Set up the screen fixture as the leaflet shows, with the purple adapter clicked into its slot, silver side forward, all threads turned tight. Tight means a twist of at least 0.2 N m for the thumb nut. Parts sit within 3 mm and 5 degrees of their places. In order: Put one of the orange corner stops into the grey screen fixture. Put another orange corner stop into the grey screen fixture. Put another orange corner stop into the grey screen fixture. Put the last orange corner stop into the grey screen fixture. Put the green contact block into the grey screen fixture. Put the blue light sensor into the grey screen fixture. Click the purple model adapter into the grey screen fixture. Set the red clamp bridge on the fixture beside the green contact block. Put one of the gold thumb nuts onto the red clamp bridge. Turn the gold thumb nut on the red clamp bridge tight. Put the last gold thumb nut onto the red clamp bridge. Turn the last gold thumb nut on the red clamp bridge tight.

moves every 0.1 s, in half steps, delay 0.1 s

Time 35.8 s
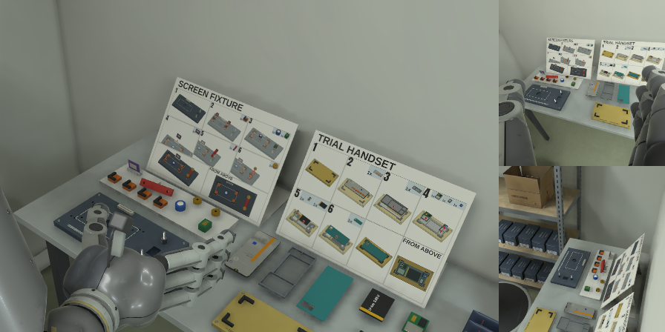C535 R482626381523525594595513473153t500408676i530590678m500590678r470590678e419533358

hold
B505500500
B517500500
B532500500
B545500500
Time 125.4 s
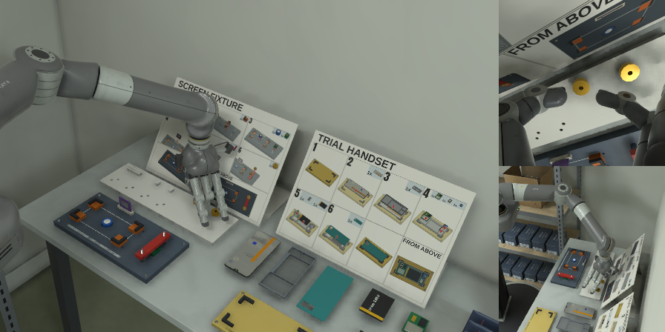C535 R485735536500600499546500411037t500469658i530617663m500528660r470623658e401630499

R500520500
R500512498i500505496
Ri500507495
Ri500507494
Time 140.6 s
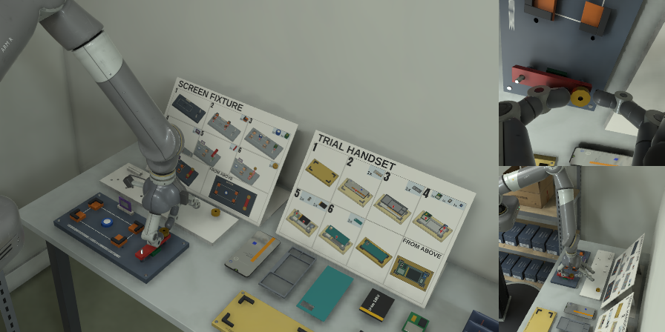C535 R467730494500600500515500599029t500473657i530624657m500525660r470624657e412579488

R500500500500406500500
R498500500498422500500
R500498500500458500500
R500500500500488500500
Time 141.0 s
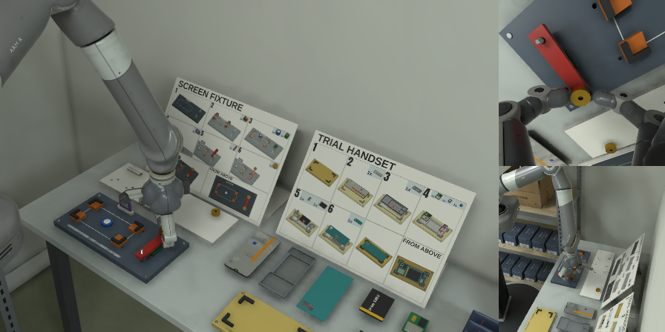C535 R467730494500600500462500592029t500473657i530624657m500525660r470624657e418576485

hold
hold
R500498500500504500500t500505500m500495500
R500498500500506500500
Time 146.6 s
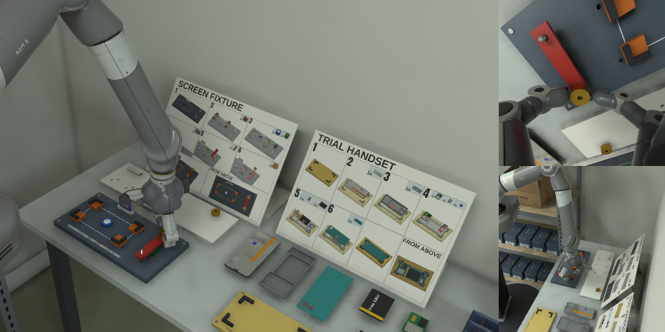C535 R467730494500600500461500592029t500473658i530625657m500525660r470623659e423573482

R500500500500508500500m500495500e491502504
R498500502500514500500m500495500e491502504
R500500500500534500500m500495500
R500500498500554500500m500495500
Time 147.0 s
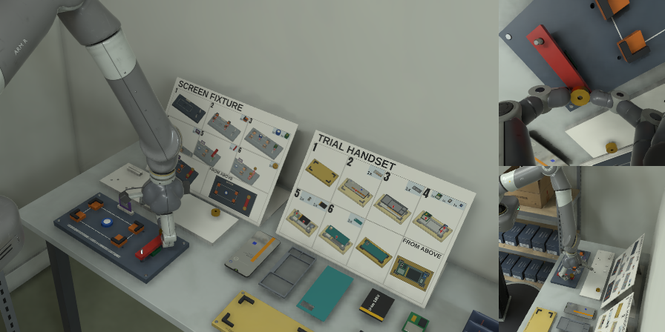C535 R467730494500600500475500597023t500474658i530625657m500520661r470624657e421574483

R500500500500572500500t500502499m500496498e468516520
R502500498500586498500t500507496i500495504m500490494r500494505
R502500498500594498500t500511494i500493506m500484490r500493506
R502500498500594500500t500511495i500493506m500482490r500492506e459526523
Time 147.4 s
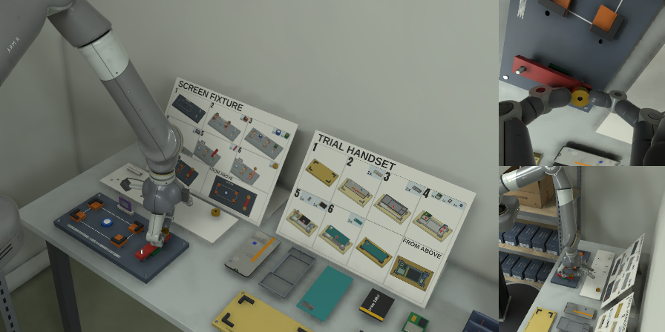C535 R467731494500600500537500593019t500476657i530621660m500518660r470620661e413578488

R502498498500594500500t500512495i500492506m500481490r500492506
R502498498500594500500i500492506r500492506
R501498496500594500500i500492506r500492505e464526518
R501498496500594500500i500492505r500492505
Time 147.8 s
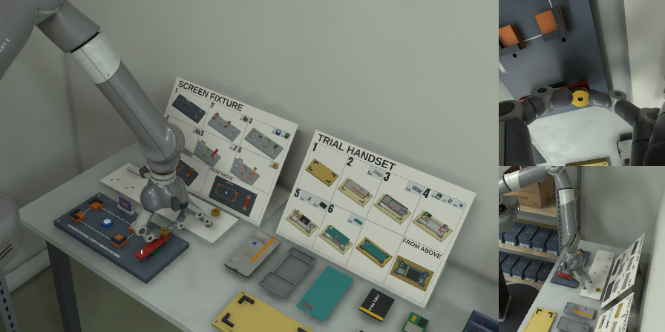C535 R467731494500600500589500545018t500477657i530612668m500518660r470611668e405585492

R500498498500594500500i500492505r500492505
R500498498502594500500i500494504r500492505
R499498496502594498500i500493504r500492504e467528512
R498498498500594500500i500496502r500493504
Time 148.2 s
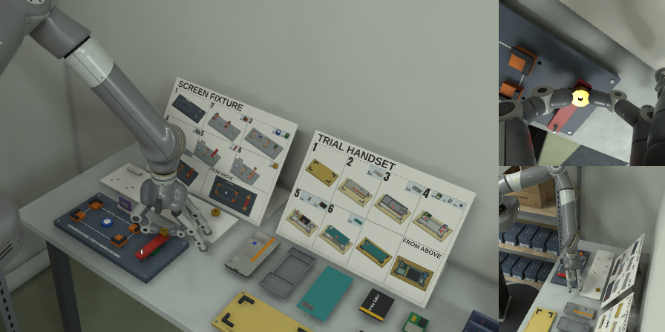C535 R467731494500600500596500473018t500477658i530603673m500518660r470601673e398591495

R498498498500594500500i500498501r500494503
R496500497500594500500i500498501
R496498497500594500500e470530509
R496498497500592500500
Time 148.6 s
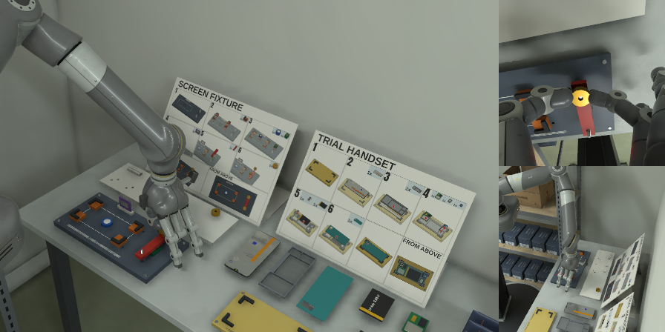C535 R467730493500600500554500416018t500477658i530599675m500518660r470595676e392597497

R496500499500588500500
R496498499500578500500
R496498499500546500500
hold
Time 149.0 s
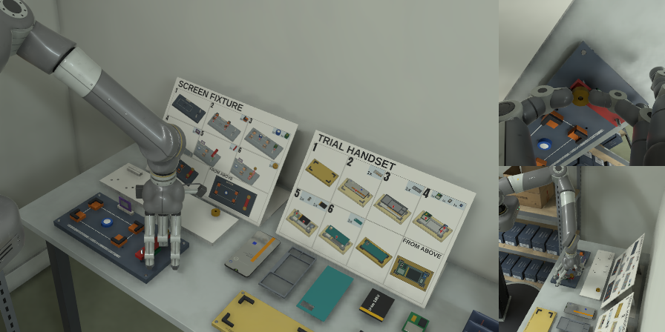C535 R467731493500600500503500400018t500477658i530599675m500518660r470595676e389602498

R498498500500502500500
hold
hold
R496498499502492498500t500508496m500485492
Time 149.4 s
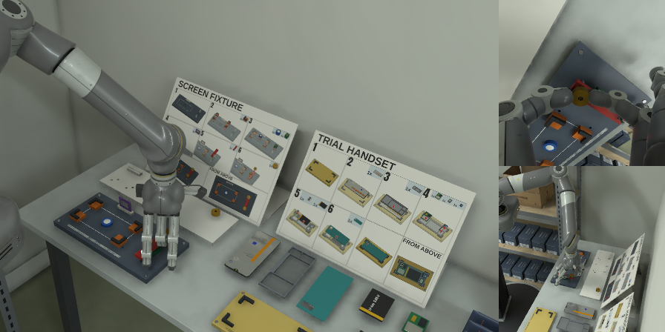C535 R467731493500600499501499400018t500477658i530599675m500518660r470595676e389602498

R496498499502482498500t500503499m500495498
R498498500500460500500t500499500m500501500
R498500500498436502500t500498500m500502500
R498500500500414500500t500497500m500503500e537454489
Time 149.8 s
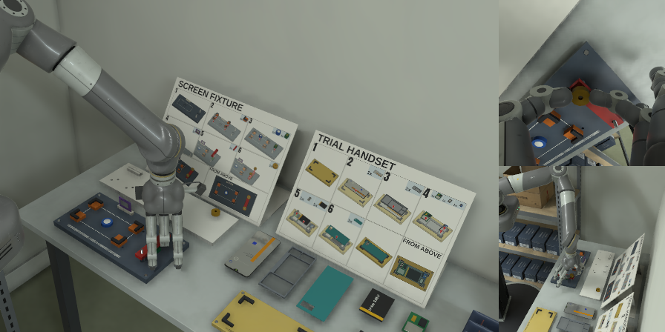C535 R467730493500600500530500405022t500475658i530599675m500520661r470595676e391599498

R500500500500402500500t500496500m500503500
R502498500500398500500t500496500i500512492m500505499r500514492
R500500502500398500500t500498500i500519488r500519489
R500498502500396500500t500501500i500519487m500502500r500520488
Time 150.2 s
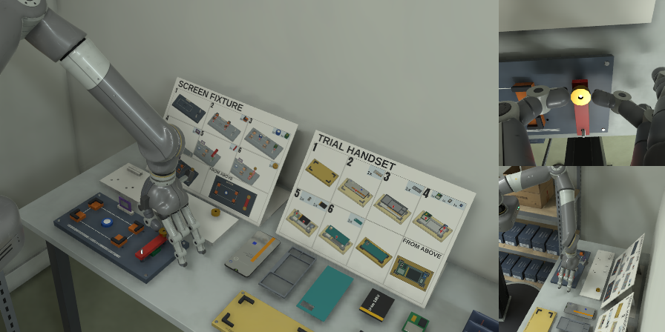C535 R467730493500600500583500444029t500471658i530605671m500524660r470602673e397591495

R502498500500394500500i500513490r500516489
R502500500500394500500i500508493r500511492
R500500502500394500500r500506494
R498500502498394500500r500503497e536474482
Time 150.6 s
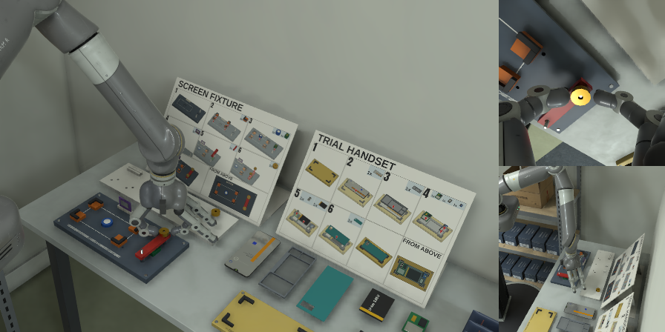C535 R467730494500600501595499532030t500473658i530623658m500525660r470622660e408582490

R500498500498394500500i500502499r500504496
R500500500500394502500r500505496e541476477
R500500500500396502500
R498500500500394500500
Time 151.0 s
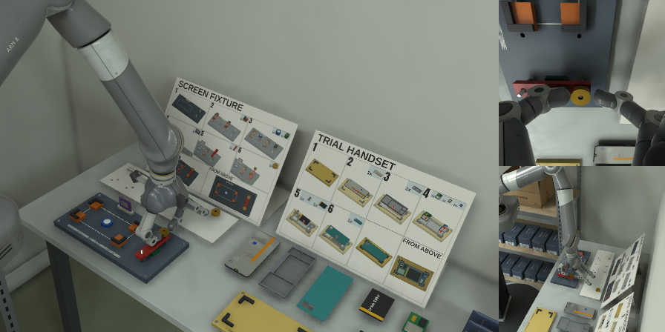C535 R467731494500600500541500591029t500473658i530625657m500525660r470624658e417576485

R498498502500394500500r500501499
R498498500500404500500
R500500500500416500500e530488479
R500500500500448500500
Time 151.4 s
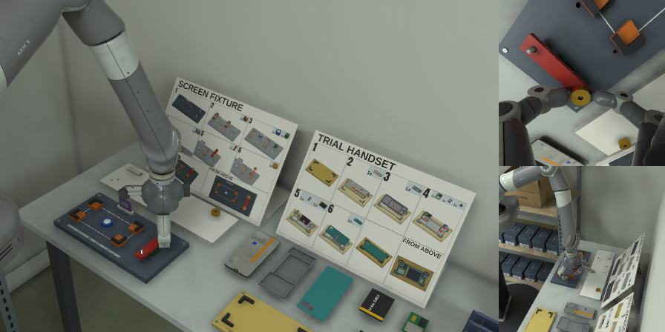C535 R467730494500600500468500595029t500473658i530625657m500525660r470625657e426572479

R498500500500482500500
R500500500500498500500
hold
Rt500502500m500497500
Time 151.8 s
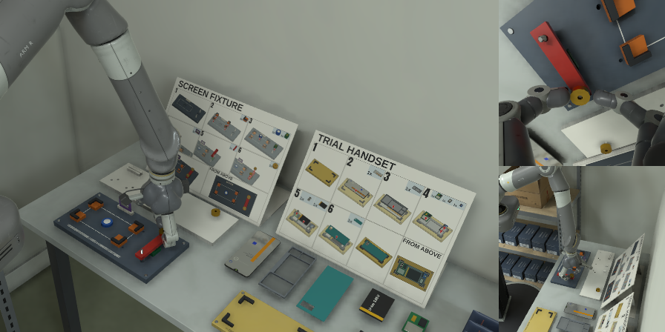C535 R467730494500600500460500592029t500473658i530625657m500525660r470625657e427572479

R498500500500502500500t500505500m500495500
R498500500500504500500m500495500
R500500500500508500500t500499500m500495500
R500500500500512500500m500495500
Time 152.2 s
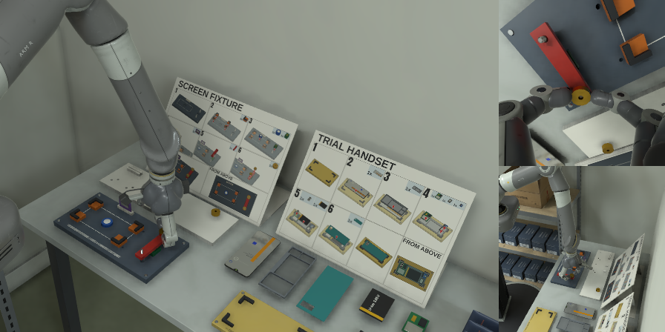C535 R467730494500600500463500593022t500475658i530625657m500521661r470625657e427572479

R500500500500530500500t500503498i500498501m500495497r500498501
R500500500500550500500t500508496i500494505m500489494r500495504
R502500498500568500500t500513494i500493506m500483490r500493506
R502498500500584500500i500492506r500492506e458516527
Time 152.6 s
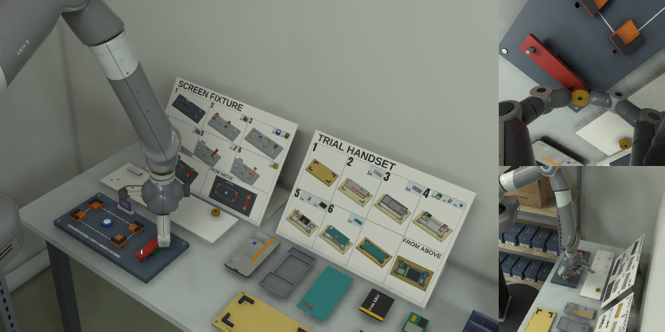C535 R467731494500600500498500600019t500476657i530620661m500518659r470620661e423574482

R502498500500594500500t500512495i500492506m500482490r500492506
R502498500500594500500i500492506r500492506
R502498498500594500500i500492505r500492505
R502498498500594500500i500492505r500492505
